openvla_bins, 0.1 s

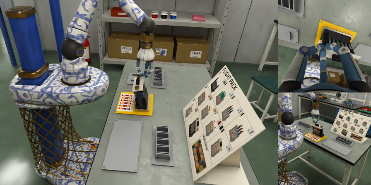R 30 -98 1131, -4 85 53, -29 50 -82, 6, tips 0 -11 147, 10 6 147, -10 0 146. Base. Camera 658, 4 -85 -53

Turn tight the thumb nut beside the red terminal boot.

128 127 127 128 128 128 15 128 128 128 128 128 128 130 131 128 128 128 128
